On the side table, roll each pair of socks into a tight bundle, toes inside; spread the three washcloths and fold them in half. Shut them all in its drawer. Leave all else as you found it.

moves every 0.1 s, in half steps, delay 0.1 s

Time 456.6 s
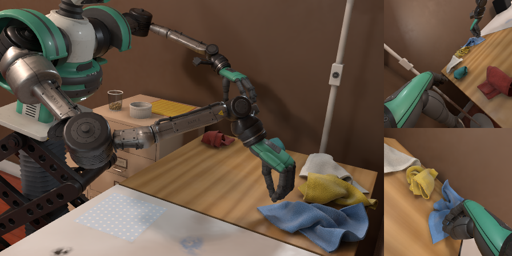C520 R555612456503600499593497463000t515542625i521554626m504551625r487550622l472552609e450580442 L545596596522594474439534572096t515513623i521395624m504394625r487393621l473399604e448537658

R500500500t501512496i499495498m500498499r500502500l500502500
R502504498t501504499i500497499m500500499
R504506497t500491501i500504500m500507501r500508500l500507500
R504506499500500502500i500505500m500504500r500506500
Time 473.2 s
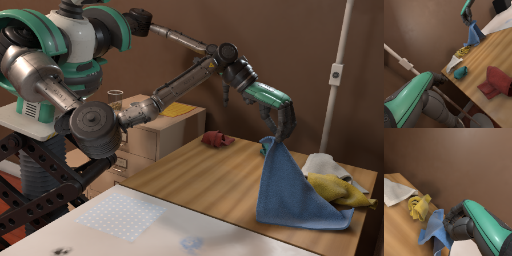C520 R555578469522597493592477469000t515549621i521555625m504555624r487551622l472552610e455573443 L545596596522594474439534572096t515513623i521395624m504394625r487393621l473399604e448537658

R496462519500492498500
R498462519500492498500
R498462519499492496500
R496462519499492496500
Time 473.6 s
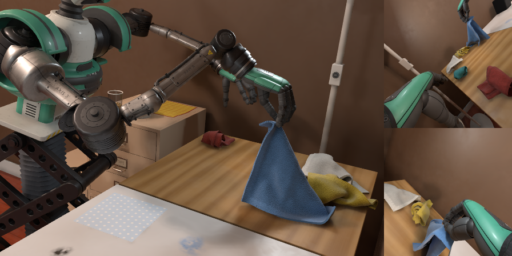C520 R554570473524597494594475475000t515549621i521555625m504554624r487551622l472552610e457571443 L545596596522594474439534572096t515513623i521395624m504394625r487393621l473399604e448537658

R496464519500492498500
R498462519500492498500
R498462519500492498500e511478502
R496462519500492498500
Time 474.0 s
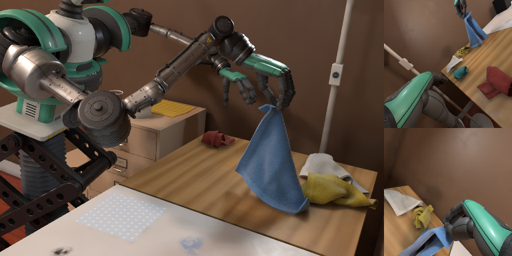C520 R554562478527596495594473481000t515549621i521555625m504554624r487551622l472552610e459567444 L545596596522594474439534572096t515513623i521395624m504394625r487393621l473399604e448537658

R496462519499494496500
R496462521499492496500
R498462519500492498500
R498462519500492498500
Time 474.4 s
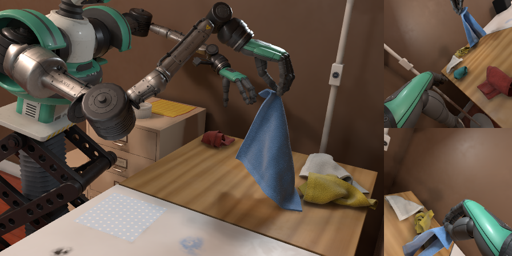C520 R553554482529596496595471486000t515549621i521555625m504554624r487551622l472552610e461563446 L545596596522594474439534572096t515513623i521395624m504394625r487393621l473399604e448537658

R496462519499492496500
R495466517499492496500
R498478511
hold
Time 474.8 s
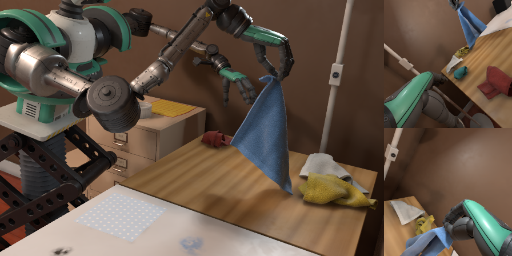C520 R553547486531595497595469491000t515549621i521555625m504554624r487551622l472552610e463561447 L545596596522594474439534572096t515513623i521395624m504394625r487393621l473399604e448537658

hold
hold
hold
hold
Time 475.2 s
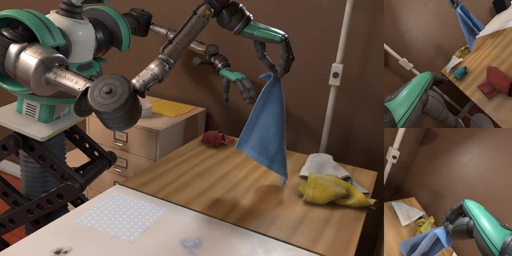C520 R553547486531595497595469492000t515549621i521555625m504554624r487551622l472552610e463560447 L545596596522594474439534572096t515513623i521395624m504394625r487393621l473399604e448537658

hold
hold
hold
hold
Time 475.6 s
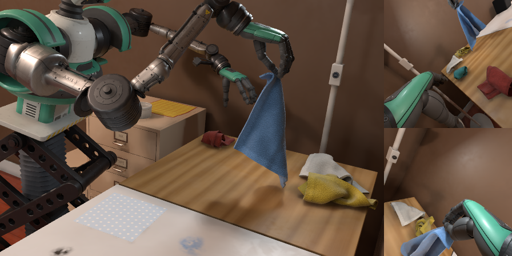C520 R553547486531595497595469492000t515549621i521555625m504554624r487551622l472552610e463561447 L545596596522594474439534572096t515513623i521395624m504394625r487393621l473399604e448537658

hold
hold
hold
hold
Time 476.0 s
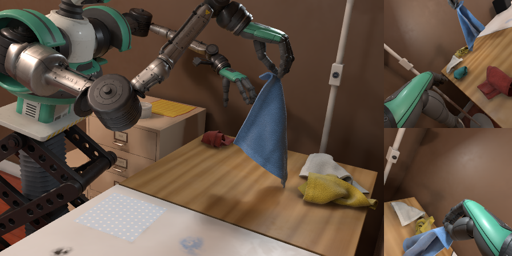C520 R553547486531595497595469492000t515549621i521555625m504554624r487551622l472552610e463561447 L545596596522594474439534572096t515513623i521395624m504394625r487393621l473399604e448537658

hold
hold
hold
hold
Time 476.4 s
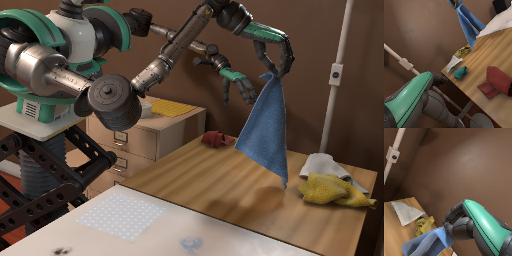C520 R553547486531595497595469492000t515549621i521555625m504554624r487551622l472552610e463561447 L545596596522594474439534572096t515513623i521395624m504394625r487393621l473399604e448537658

hold
hold
hold
hold
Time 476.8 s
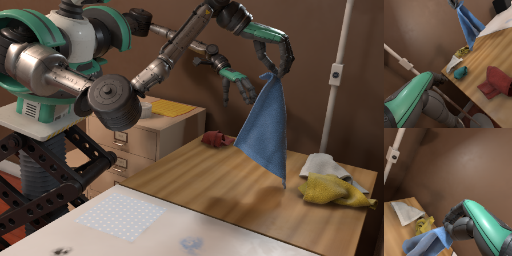C520 R553547486531595497595469492000t515549621i521555625m504554624r487551622l472552610e463561447 L545596596522594474439534572096t515513623i521395624m504394625r487393621l473399604e448537658

hold
hold
hold
hold
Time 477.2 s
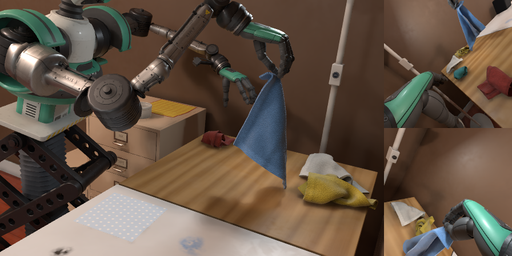C520 R553547486531595497595469492000t515549621i521555625m504554624r487551622l472552610e463561447 L545596596522594474439534572096t515513623i521395624m504394625r487393621l473399604e448537658

hold
hold
hold
hold
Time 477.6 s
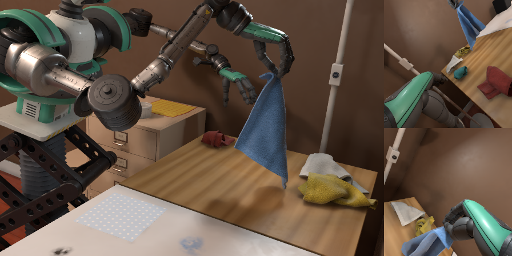C520 R553547486531595497595469492000t515549621i521555625m504554624r487551622l472552610e463561447 L545596596522594474439534572096t515513623i521395624m504394625r487393621l473399604e448537658

hold
hold
hold
hold
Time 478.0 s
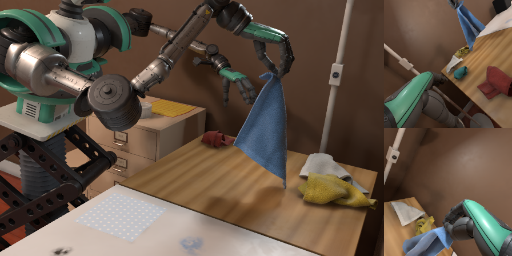C520 R553547486531595497595469492000t515549621i521555625m504554624r487551622l472552610e463561447 L545596596522594474439534572096t515513623i521395624m504394625r487393621l473399604e448537658

hold
hold
hold
hold
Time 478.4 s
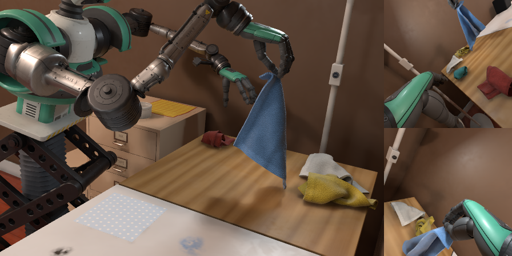C520 R553547486531595497595469492000t515549621i521555625m504554624r487551622l472552610e463561447 L545596596522594474439534572096t515513623i521395624m504394625r487393621l473399604e448537658

hold
hold
hold
hold
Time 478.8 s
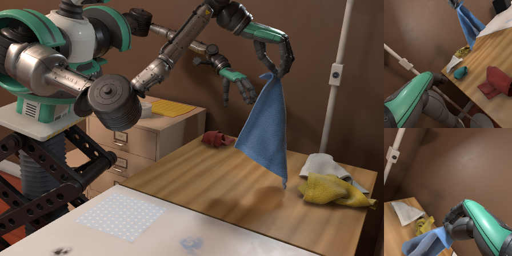C520 R553547486531595497595469492000t515549621i521555625m504554624r487551622l472552610e463561447 L545596596522594474439534572096t515513623i521395624m504394625r487393621l473399604e448537658

hold
hold
hold
hold
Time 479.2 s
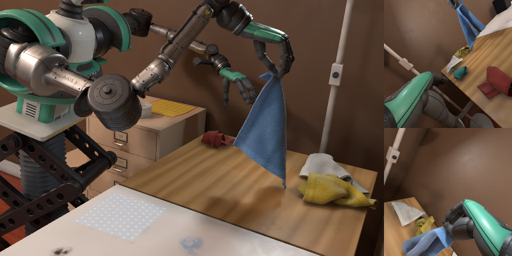C520 R553547486531595497595469492000t515549621i521555625m504554624r487551622l472552610e463561447 L545596596522594474439534572096t515513623i521395624m504394625r487393621l473399604e448537658

hold
hold
hold
hold
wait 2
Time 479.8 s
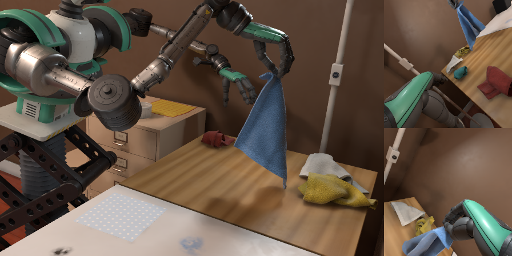C520 R553547486531595497595469492000t515549621i521555625m504554624r487551622l472552610e463561447 L545596596522594474439534572096t515513623i521395624m504394625r487393621l473399604e448537658

hold
hold
E500499
E500488
E500468
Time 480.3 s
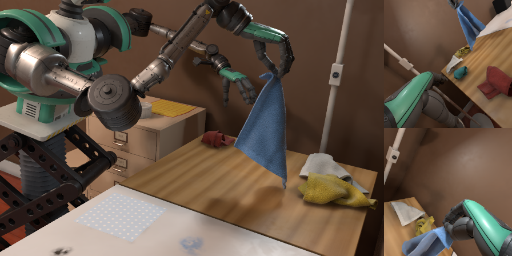C520 R553547486531595497595469492000t515549621i521555625m504554624r487551622l472552610e463561447 L545596596522594474439534572096t515513623i521395624m504394625r487393621l473399604e448537658

E500453
E500455
hold
hold
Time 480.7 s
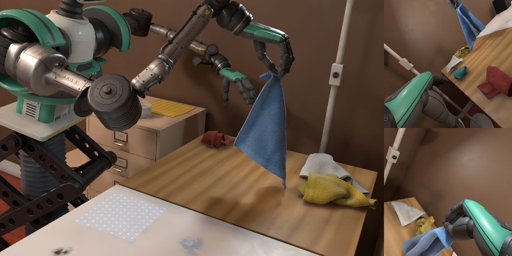C520 R553547486531595497595469492000t515549621i521555625m504554624r487551622l472552610e463561447 L545596596522594474439534572096t515513623i521395624m504394625r487393621l473399604e448537658

hold
hold
hold
hold
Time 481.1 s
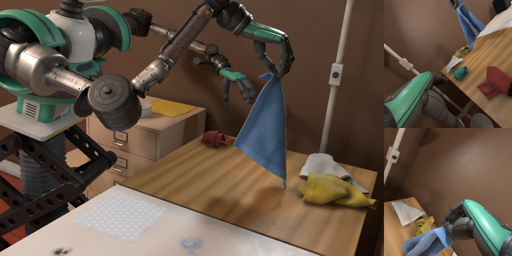C520 R553547486531595497595469492000t515549621i521555625m504554624r487551622l472552610e463561447 L545596596522594474439534572096t515513623i521395624m504394625r487393621l473399604e448537658

hold
R500490500 L501492477489496506500t500497501i500503501m500504500r500504500l499504502
R500482500 L501484455478492513500t500492501i500508501m500508500r500508500l500508504
R498478500 L501480445475492516500t500489501i500512500m500513500r500512500l500511504
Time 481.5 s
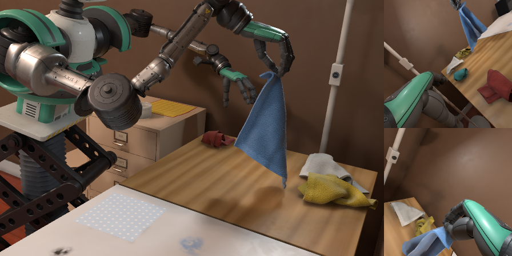C520 R553545486531595497595469492000t515549621i521555625m504554624r487551622l472552610e463560447 L546595593520593469437536569096t515511623i521397625m504396625r487396622l473402606e448538658

R498480500 L503480444475492517500t499489500m500513500r500512500l500512502
R500480500 L502480442475490517500t499488500i500505498m500512500r500512500l500510501
R500478500 L501482445473490516500t500487500i500506499m500512500r500512500l500511500
R498478500 L501482445473490516500t500486500i500512500m500512500r500512500l500513500
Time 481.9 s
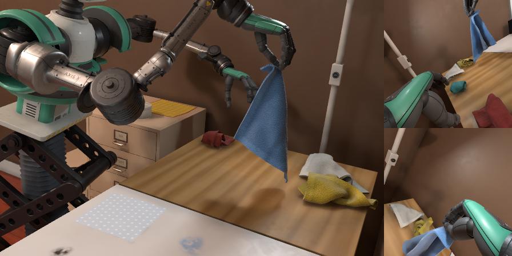C520 R553541486531595498595469492000t515549621i521555625m504554624r487551622l472552610e464557448 L546590579510587451427540555067t515494624i521410625m504414625r487413622l473419609e453544657

R498478500 L501482445475492516500t500488500i500513500m500512500r500512500l500512500
R500480498 L501482445475492516500t500489500i500513500m500512500r500512500l500512500
R500478498 L501482445475490516500t500490500i500512500m500512500r500512500l500505500
R498478500 L501482445475490516500t500491500i500511500m500512500r500512500l500505500
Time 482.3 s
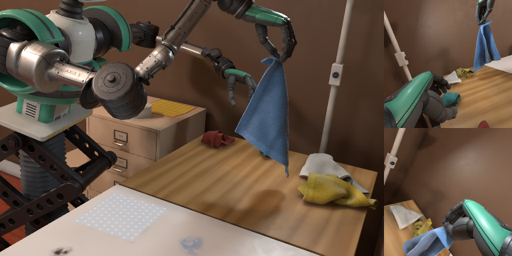C520 R553536486531595498595469492000t515549621i521555625m504554624r487551622l472552610e465554449 L546586566504577436418539542036t515479624i521427625m504429625r487429622l473433609e456550655

R498480500 L501482445475490516500t500490500i500510500m500505500r500505500l500501500
R500480500 L500482443475490516500t500497500i500504500m500504500r500504500
R500480500 L500482443475492516500t500497500i500503500m500501500r500501500l500499500
L498490443473492516500t500497499m500502500
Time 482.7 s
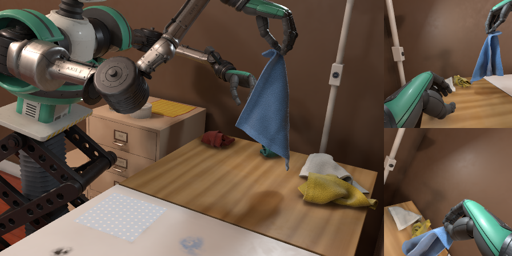C520 R553532486531595498595469492000t515549621i521555625m504554624r487551622l472552610e466552450 L546582555501565424412537531022t515472624i521435625m504436625r487435622l472435609e459554653

L499496445473490516500t501494498i500503499l500499500
R500498500 L499500445475490516500t500497499i500501500l500499500
L499500445477492515500t500502500i500498500m500498500r500498500l500498500
L499500455480492512500t500505501i500496501m500496500r500497500l500497500
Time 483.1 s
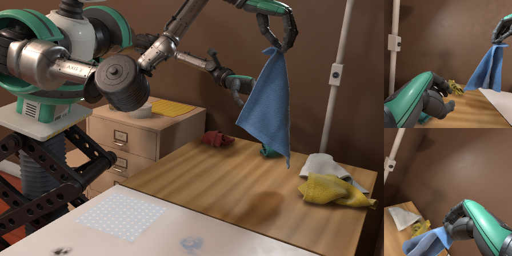C520 R553532486531595498595469492000t515549621i521555625m504554624r487551622l472552610e466551450 L546581541499547412406529517017t515468623i521437625m504437625r487435622l472433609e466560649

L499500465486494509500l500498500e526476488
L499498474487496507500r500499500e527462490
L499498476488496509500t500502501m500499500r500499500l500499500e526462488
L502504469486494511500i500499500m500499500r500499500e531474481
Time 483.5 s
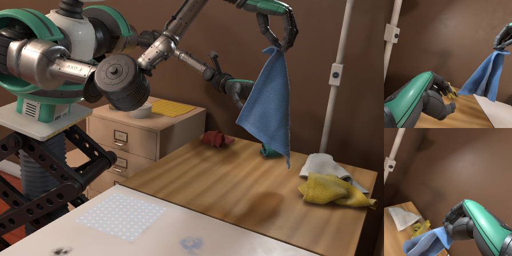C520 R553532486531595498595469492000t515549621i521555625m504554624r487551622l472552610e466551450 L546580535499537407404525511025t515473624i521434626m504433625r487433622l472431609e472554646

L501502455481492514500t500501500
L499504447477490517500t500502500i500498500m500498500r500498500l500498500
L498502443475490516500t500501500i501500500m499500500r501500500l500499500
L498504443475490516500t500503500i500497500m500498500r500498500l500497500
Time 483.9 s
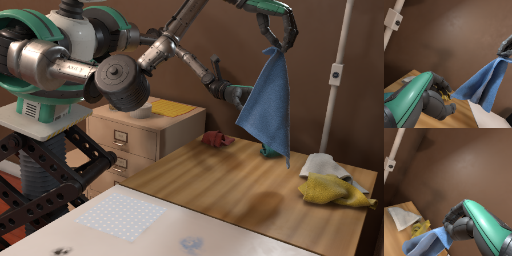C520 R553532486531595498595469492000t515549621i521555625m504554624r487551622l472552610e466551450 L546580523502522402401515501028t515475624i521432626m504432625r488431622l472429609e479553639

L498502443475490516500t500501500i500499500m500499500r500499500l500499500
L498500443475490516500t500503500i500497500m500497500r500497500l500497500
L498500443475492517500r500498500
L498500460482494512500
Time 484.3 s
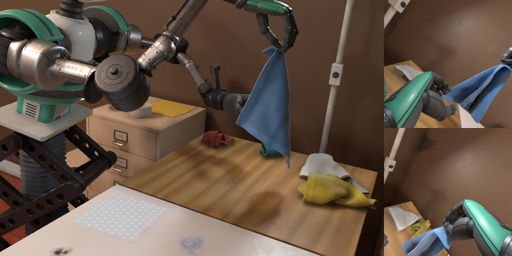C520 R553532486531595498595469492000t515549621i521555625m504554624r487551622l472552610e466551450 L546580513507505400400504493032t515477624i521430626m504430625r488429622l472427609e485557633

L496500482
hold
L498498502500500500500
hold
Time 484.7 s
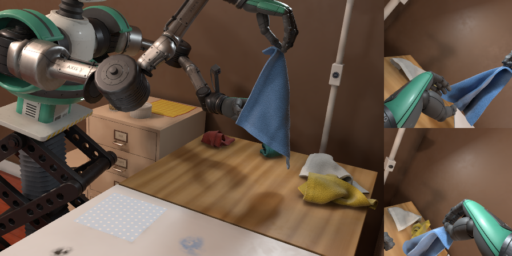C520 R553531486531595498595469492000t515549621i521555625m504554624r487551622l472552610e466551450 L546580509509500400400500491034t515478624i521429626m504429625r488428622l472426609e487560628

hold
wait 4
L506500478500514500500t500498500i500502500r500502500l500502500
L508500461498528500500t500494499i500504499m500501500r500504500l500504500
L508502461498530500500t500497500i500503500m500502500r500502500l500502500e507530474
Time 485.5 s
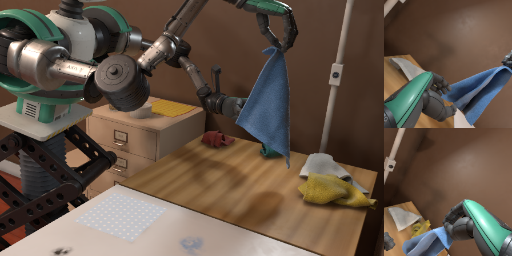C520 R553531486531595498595469492000t515549621i521555625m504554624r487551622l472552610e466551450 L546579507505500400400500495034t515478625i521429626m504429625r488429622l472426609e487560627

L508504472500524500500t500497500i500502500m500501500r500502500l500502500e505526476
L507502474500520500500t501493498i500504499m500502499e509516476
L502504471502516500500t500499500i500501500m500501500e513508473
L499502465t500502500i500499500m500502500e510508471
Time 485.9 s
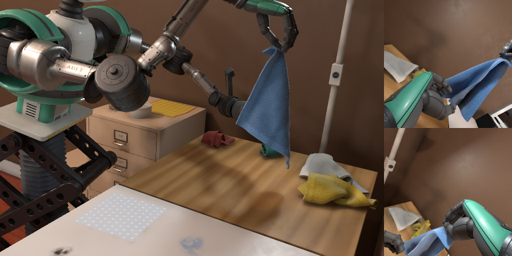C520 R553532486531595498595469492000t515549621i521555625m504554624r487551622l472552610e466551450 L547580500486499401401500514025t515472624i521433625m504431625r488432622l472430609e489566622

L496500460e508516470
L495500458i500499500
L497500468
hold
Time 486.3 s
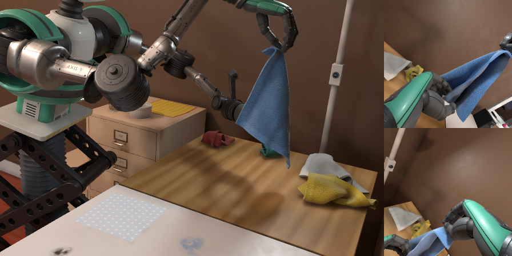C520 R553532486531595498595469492000t515549621i521555625m504554624r487551622l472552610e466551450 L547581492482500402402500518026t515474624i521433625m504432625r488432622l472430609e491568615

hold
L498498500
hold
hold
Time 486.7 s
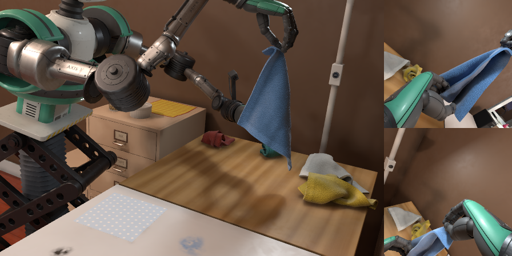C520 R553531486531595498595469492000t515549621i521555625m504554624r487551622l472552610e466551450 L547581490482500402402500518027t515474624i521433625m504433625r488432622l472430609e491569614

L500500500r500502500l501502500
Lt500496500i500502500m500501500r500505500l501506500
Lt500500501i500500501m500500501r500499500l501500500
Lt500497500i500502500m500501500r500503500l500503500
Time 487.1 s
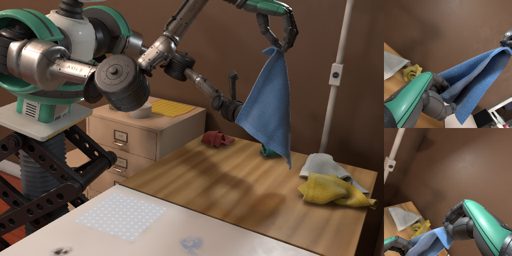C520 R553532486531595498595469492000t515549621i521555625m504554624r487551622l472552610e466551450 L547581490482500402402500518026t515473624i521433625m504433625r488434622l473432609e491569614

Lt500502500i500499500m500499500r500497500l500497500
Lt500501500
Ll500497500
hold
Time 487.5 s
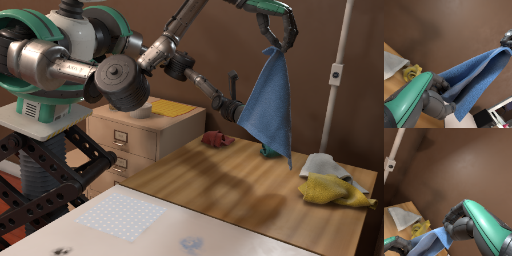C520 R553532486531595498595469492000t515549621i521555625m504554624r487551622l472552610e466551450 L547581490482500402402500518026t515473624i521433626m504432625r488433622l473432609e491569614

Lm500501500
hold
hold
hold
